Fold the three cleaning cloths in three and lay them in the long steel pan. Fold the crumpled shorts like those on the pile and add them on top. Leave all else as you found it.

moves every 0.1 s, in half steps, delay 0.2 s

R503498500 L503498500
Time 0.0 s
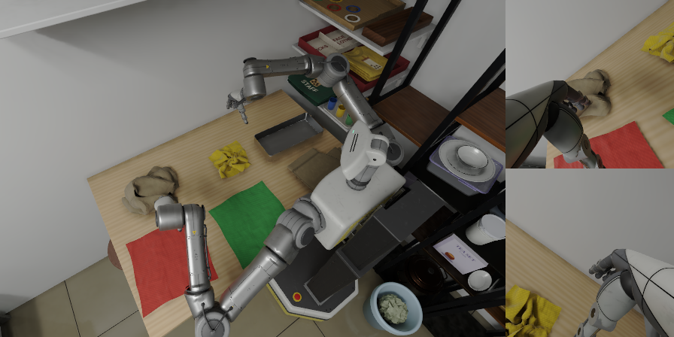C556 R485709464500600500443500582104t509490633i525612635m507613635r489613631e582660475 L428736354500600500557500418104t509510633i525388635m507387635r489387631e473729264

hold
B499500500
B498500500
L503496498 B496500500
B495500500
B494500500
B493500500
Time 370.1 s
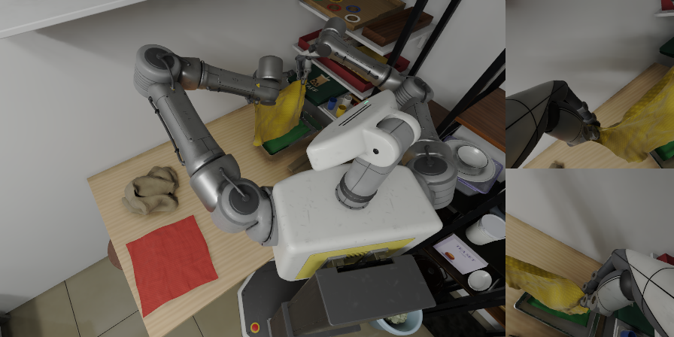C556 R554677482500596472448524582000t517543635i526553635m507553636r489551631e633650421 L505678452500600500550500413000t517459636i525446636m507446637r489449631e442602387

Rt502519493e411570491 Lt502479493
Rt502519493e424550491 Lt502479492
Rt502519493 Lt502479492
Rt502519493 Lt502479492
Rt502519493 Lt502479492
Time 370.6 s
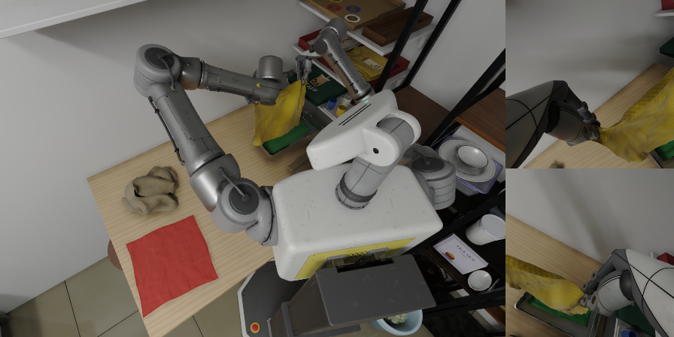C556 R554678482499596472448524582000t517543635i526553635m507553636r489551631e616671419 L505678452500600500550500413000t517458636i525446636m507446637r489449631e442602388

Rt502519493 Lt502479493
R500498497t502519493 Lt502479493
Rt502518493 Lt502479493
Rt502518493 Lt502479492
Rt502519493 Lt502479492
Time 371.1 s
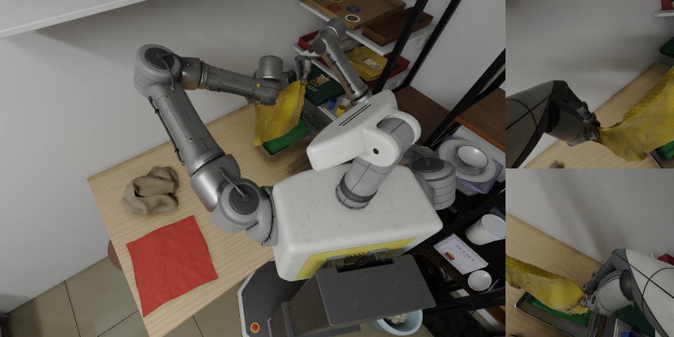C556 R554678482500596472447524582000t517543635i526553635m507553636r489551631e614671419 L505678452500600500550500413000t517458636i525446636m507446637r489449631e442602387

Rt502519493 Lt502479492
Rt502519493 Lt502479492
Rt502518493 Lt502479492
Rt502518493 Lt502479493
Rt502519493 Lt502479493
Rt502519493 Lt502479493
R506498501503500500500t502519493 L507498500t502479492
R516498505506500501500t502518493 L516498505t502479492
R529498513511500502500t502518493 L527498510t502479492e527500517
R539496519516498501500t502519493 L536498516503500500500t502479492e535500521
R544496522517498503500t502519493 L542498516t502479493
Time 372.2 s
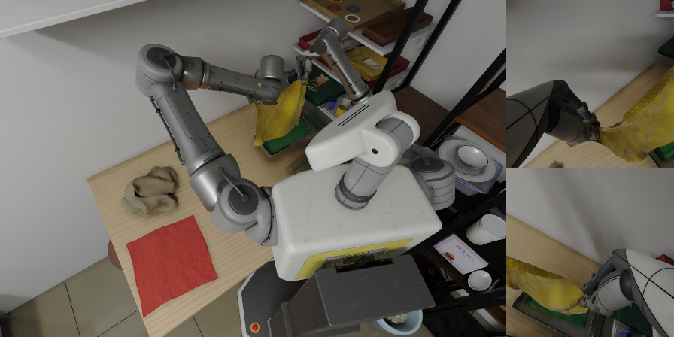C556 R556678483500597475447522582000t517543635i526553635m507552636r489551631e616671419 L507678453500600500550500413000t517459636i525446636m507446637r489449631e443602388

R547498523517498503500t502519493 L543498518504500502500t502479493
R544500522517498503500t502519493 L540498518t502479493
R540500520518500501500t502519493 L539500516t502479492
R535500517516500501500t502519493 L535500514503502500500t502479492
R533500515514500499500t502519493 L533500511t502479492
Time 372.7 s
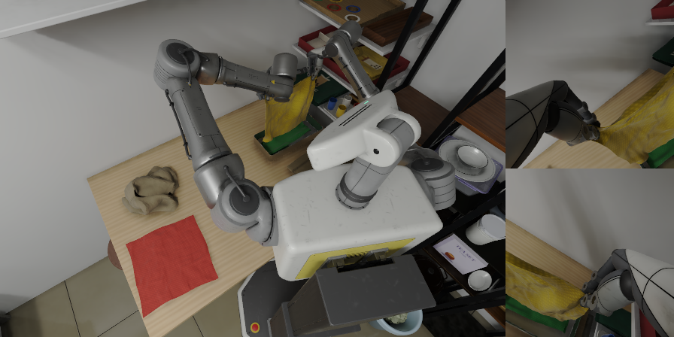C556 R567678490499599489446508583000t517543635i526553635m507552636r489551631e624674417 L517678458499600502550502413000t517458636i525446636m507446637r489449631e453603394

R531500512513498501500t502519493 L528500507503500500500t502479492
R527502510511498502500t502519493 L525502507503500500500t502479492
R523502508508500501500t502519493 L521502505t502479493e526502511
R516502505507500500500t502519493 L518502501t502479493
R511500502506500501500t502519493 L513500498501500502500t502479493
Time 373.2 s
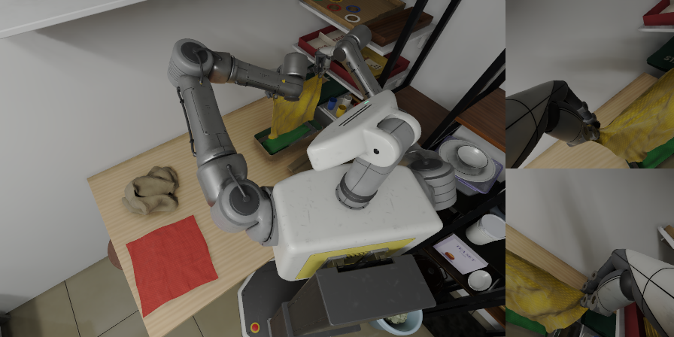C556 R575678495498600500445499583000t517543635i526553635m507552636r489551631e631676414 L525678462498600504549504413000t517459635i525446636m507446637r489449631e461604398

R506502498t502519493 L508502494t502479492
R505508496t502519493 L505508494t502479492
R502514496t502519493 L502516493t502479492
R501524494t502519493 L501524492t502479492
R500532493t502519493 L501532492t502479493
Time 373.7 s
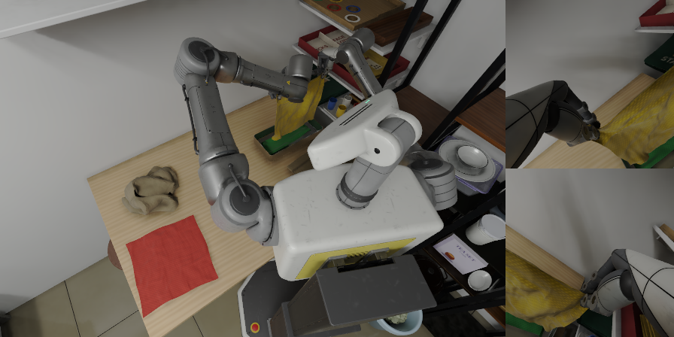C556 R578680496497600504445495583000t517543635i526553635m507552636r489551631e634678412 L529680462497600504549505413000t517459636i525446636m507446637r489449631e464604399

R500538493t502519493 L503538490t502479493
R501538494t502519493 L503540490t502479493
R501532494t502519493 L501534492t502479492
R501526494t502519493 L500526493t502479492
R498514494t502519493 L499514496t502479492
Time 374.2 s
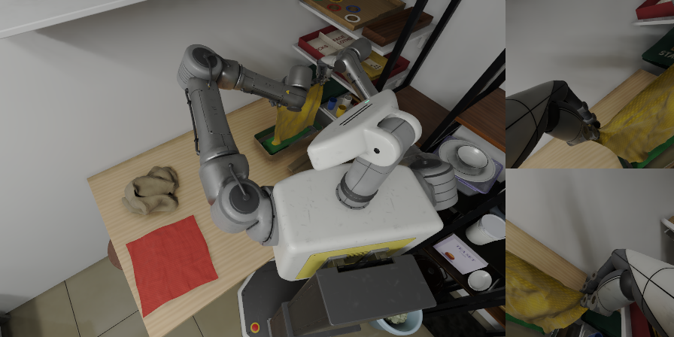C556 R579689495497600504445496583000t517543635i526553635m507552636r489551631e635683409 L529689460497600504549505413000t517458636i525446636m507446637r489449631e465610401

Rt502519493 Lt502479492
Rt502519493 Lt502479492
Rt502519493 Lt502479493
Rt502519493 Lt502479493
Rt502519493 Lt502479493
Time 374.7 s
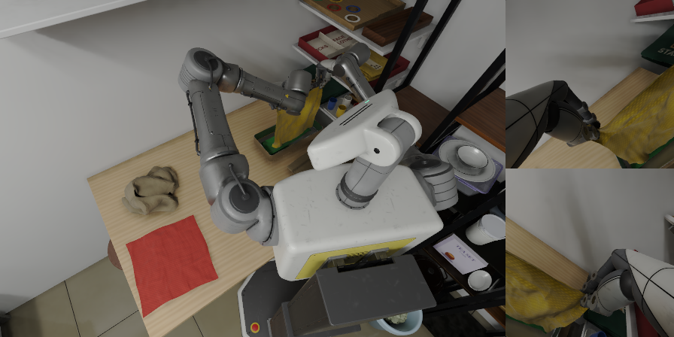C556 R579692495497600504445495583000t517543635i526553635m507552636r489551631e635685407 L530692460497600504549505413000t517459635i525446636m507446637r489449631e465613402

Rt502519493 L498498497t502479492
R496498498t502519493 L495498496t502479492
Rt502519493 Lt502479492
Rt502519493 Lt502479492
Rt502519493 Lt502479493
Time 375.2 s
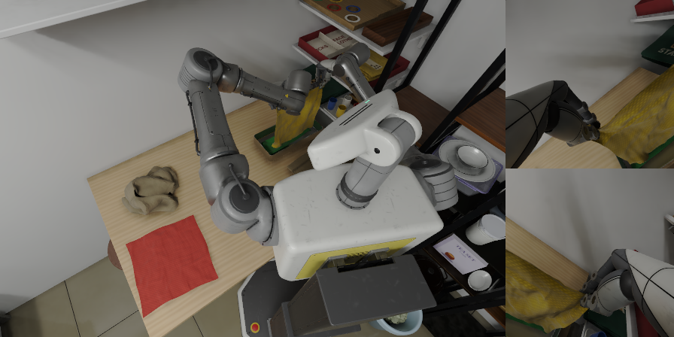C556 R578692495497600504445496583000t517543635i526553635m507552636r489551631e635685407 L529692460497600504549505413000t517459636i525446636m507446637r489449631e465613402

Rt502519493 Lt502479493
Rt502519493 Lt502479493
Rt502519493 Lt502479492
R501498494t502519493 L499500496t502479492
R504500489t502519493 L501502492t502479492
R510504483t502519493 L505504486t502479492e507502502
R512508479503500500500t502519493 L507508485t502479492e510502503
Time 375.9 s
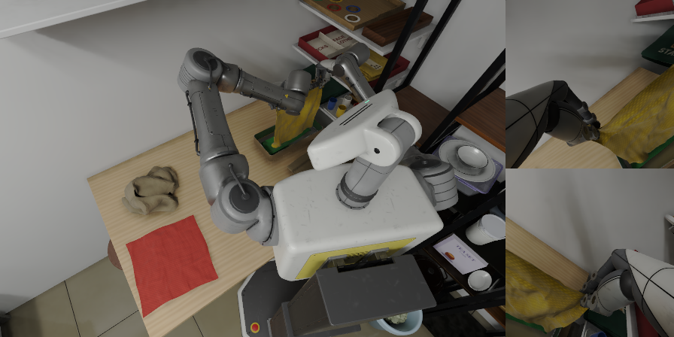C556 R578692495497600504445496583000t517543635i526553635m507552636r489551631e635685407 L529692460497600504549505413000t517458636i525446636m507446637r489449631e465613402

R512508479t502519493 L506510488t502479493
R508512484t502519493 L504512489t502479493
R501512492t502519493 L501514494t502479493
R496516501t502519493 L496516501t502479492
R493518508t502519493 L490516507t502479492
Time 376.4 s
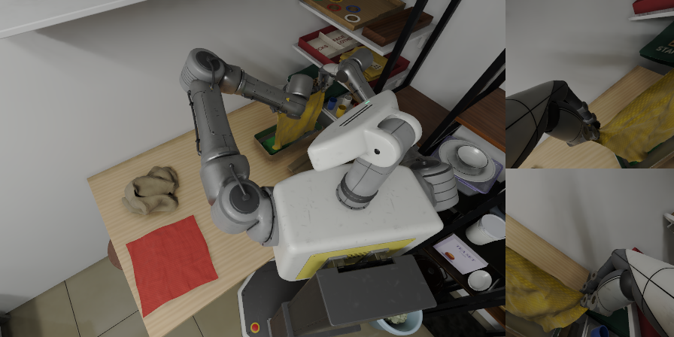C556 R581695491497600505445494583000t517543635i526553635m506552636r489551631e639689404 L531695458497600504549505413000t517459636i525446636m507446637r489449631e466613402

R489518513t502519493 L488518511t502479492
R485514513t502519493 L487516512t502479492
R485514513t502519493 L487514512502500499500t502479493
R486514515t502519493 L487514512t502479493
R486514515t502519493 L487516512t502479493
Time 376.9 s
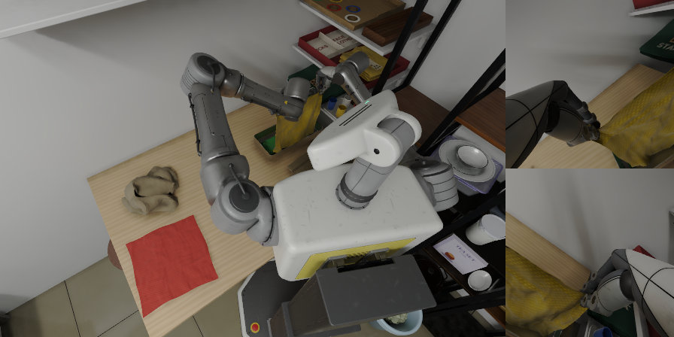C556 R580700493497600505445495583000t517543635i526553635m506552636r489551631e637690404 L529700460497600504549505413000t517459636i525446636m507446637r489449631e466617403

R488512514t502519493 L488514514t502479492
R488514514t502519493 L488514514t502479492
R488514514t502519493 L489516513t502479492
R488516511t502519493 L489518513t502479492
R489516513t502519493 L490516510t502479492e508512504
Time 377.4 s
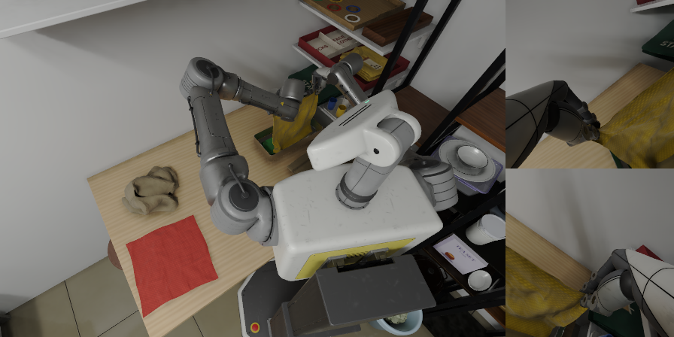C556 R576704498497600505445495583000t517543635i526553635m506552636r489551631e633690405 L526704464498600504549505413000t517458636i525446636m507446637r489449631e465621403

R491516512t502519493 L490516510t502479493
R490516510t502519493 L490516510t502479493
R490518510t502519493 L492520509t502479493
R490518510t502519493 L492520509t502479492
R490520510t502519493 L492520509t502479492
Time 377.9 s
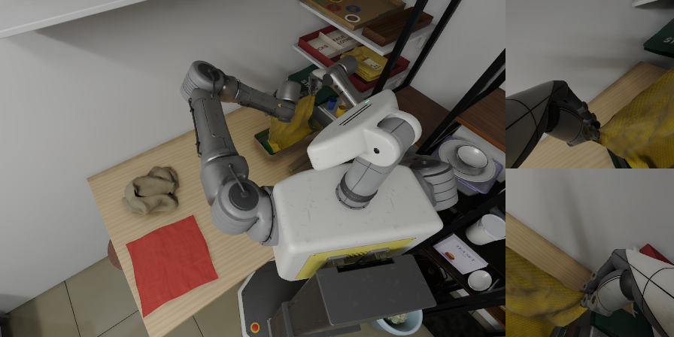C556 R574709502497600505445495583000t517543635i526553635m506552636r489551631e630690406 L524709468498600504549505413000t517458636i525446636m507446637r489449631e465624403

R492520509t502519493 L492518509t502479492
R492518509t502519493 L490518507t502479492
R492516506t502519493 L492518506t502479493
R495512504t502519493 L495514504t502479493
R498506501t502519493 L496508501t502479493
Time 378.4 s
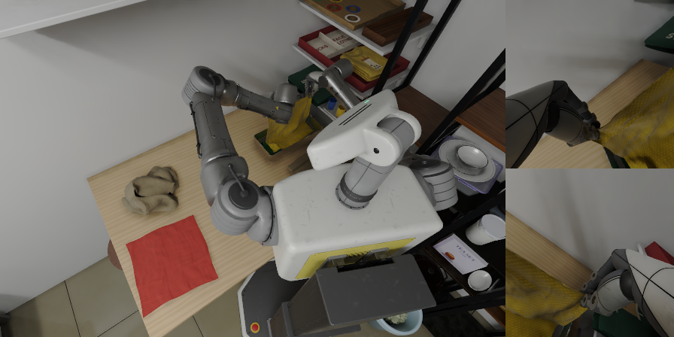C556 R572715505497600505445495583000t517543635i526553635m506552636r489551631e626690407 L522715471498600504549505413000t517459636i525446636m507446637r489449631e465628404

R499500498t502519493 Lt502479492
Rt502519493 Lt502479492
Rt502519493 Lt502479492
Rt502519493 Lt502479492
Rt502519493 Lt502479492
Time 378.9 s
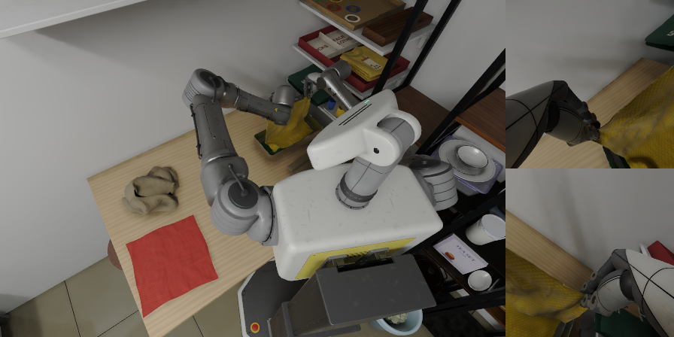C556 R571717506497600505445494583000t517543635i526553635m506552636r489551631e625690407 L521717472498600504549505413000t517459636i525446636m507446637r489449631e465630404

Rt502519493 Lt502479493
R499498498t502519493 L499498498t502479493
R499502498t502519493 L497502502t502479493
R497506500t502519493 L493506508t502479492
R497512500t502519493 L492512509t502479492
R497516500499500498500t502519493 L492516509t502479492
R499520498t502519493 L495522504t502479492e511516502
R498522497500500500500t502519493 L498524501t502479493
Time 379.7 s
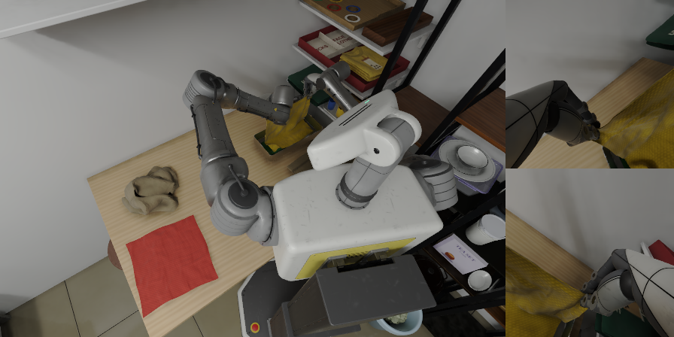C556 R571718506497600505445495583000t517543635i526553635m507552636r489551631e625690407 L520718473498600504549505413000t517459636i525446636m507446637r489449631e465631404

R501524494t502519493 L502522496t502479493
R503524490t502519493 L501522492t502479493
R505520486t502519493 L505520486t502479492
R507516482t502519493 L509518481t502479492
R512516479t502519493 L512516476t502479492
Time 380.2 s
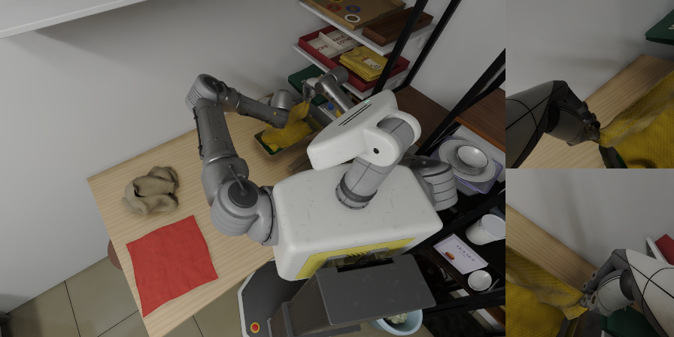C556 R571725506498600504445495583000t517543635i526553635m507552636r489551631e624693406 L520725474498600504549505413000t517458636i525446636m507446637r489449631e467635404

R513516478t502519493 L514516475t502479492
R513516478t502519493 L514516475t502479492
R513516478t502519493 L514518475t502479493e515510504
R512516479t502519493 L512518476t502479493e515512504
R512516479t502519493 L513516478t502479493
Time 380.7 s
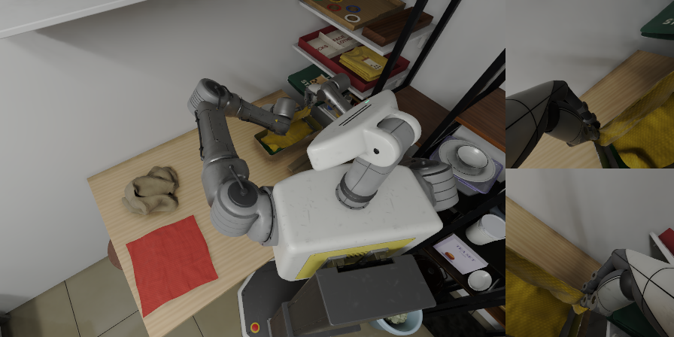C556 R574729502498600504445495583000t517543635i526553635m506552636r489551631e628697401 L523729469498600505549505413000t517459636i525446636m507446637r489449631e468639404

R512516479t502519493 L512518476t502479492
R512518479t502519493 L513516478t502479492
R511516477t502519493 L512516479t502479492
R511518477t502519493 L511518477t502479492
R509516481t502519493 L509520478t502479493
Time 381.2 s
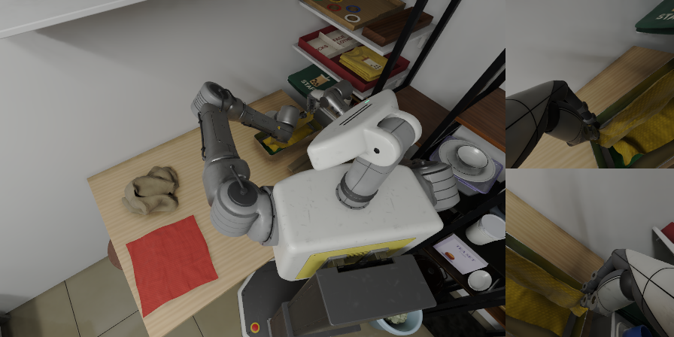C556 R577735497498600504445495583000t517543635i526553635m507552636r489551631e632701396 L527735463498600505549505413000t517459636i525446636m507446637r489449631e470642405

R508518484t502519493 L509520481t502479493
R506520488t502519493 L508520487t502479493
R503522490t502519493 L504522489t502479492
R501522492t502519493 L501522492t502479492e510516500
R501520494t502519493 L501522494t502479492e510514500
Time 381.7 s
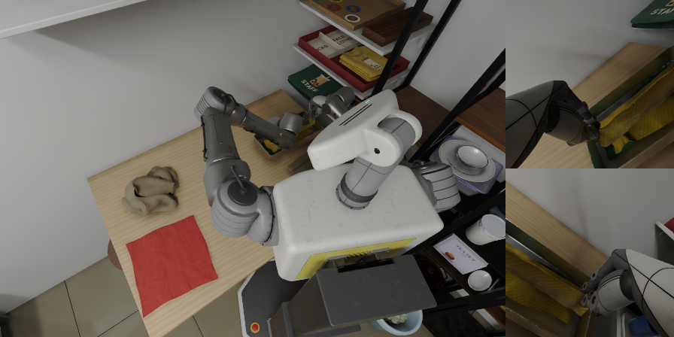C556 R580739493498600504445495583000t517543635i526553635m507552636r489551631e634705392 L530739459498600505549505413000t517458636i525446636m507446637r489449631e472647405

R499518496t502519493 L500516497t502479492
R499514496t502519493 L499514496t502479492
Rt502519493 Lt502479493
Rt502519493 Lt502479493
Rt502519493 Lt502479493
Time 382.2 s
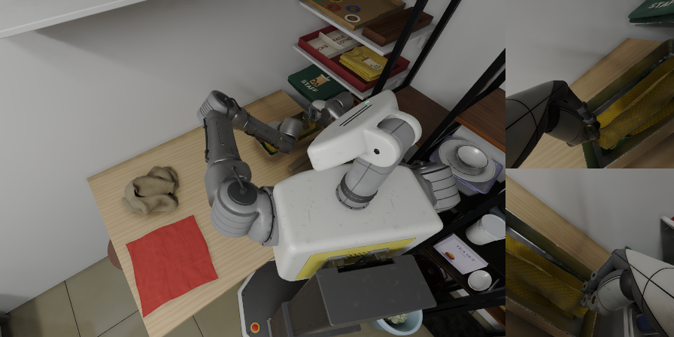C556 R580746492498600504445495583000t517543635i526553635m507552636r489551631e634707390 L531746458498600504549505413000t517459636i525446636m507446637r489449631e473650405

Rt502519493 Lt502479492
Rt502519493 Lt502479492
R499502496t502519493 L499502498t502479492
R501508494t502519493 L499508498t502479492
R501514494t502519493 L498512497501498502500t502479493
R501516494t502519493 L496514498t502479493
R501520494t502519493 L498516497t502479493
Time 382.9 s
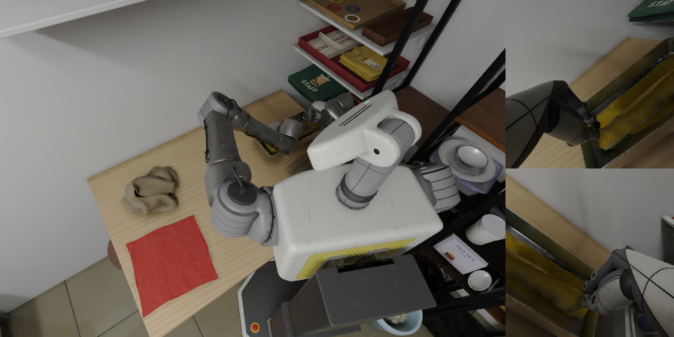C556 R581747491498600504445495583000t517543635i526553635m506552636r489551631e634707390 L531747458498600504549505413000t517459636i525446636m507446637r489449631e474651404

R500520497t502519493 L499518498t502479492
R496518501t502519493 L496518501t502479492
R494516505t502519493 L494518505t502479492
R492514509t502519493 L492516509t502479492
R488512511501500502500t502519493 L489514513t502479492e507508500
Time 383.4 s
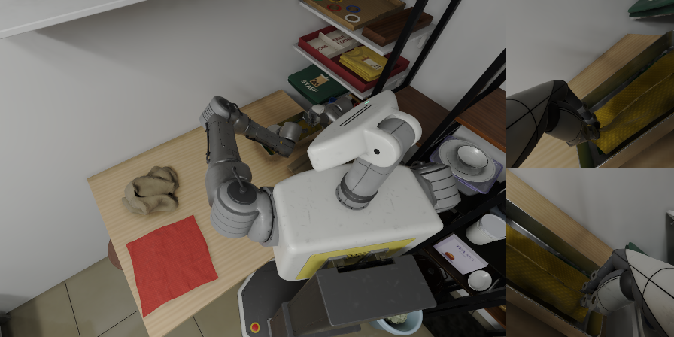C556 R581752491498600504445495583000t517543635i526553635m507552636r489551631e633708389 L530751458497600505550506414000t517458636i525446636m507446637r489449631e475655404

R488514511t502519493 L487514512t502479493
R489512513t502519493 L485514513500500500500t502479493
R488510514t502519493 L488514514t502479493
R488510514t502519493 L488512514t502479492
R488510514t502519493 L489510513t502479492
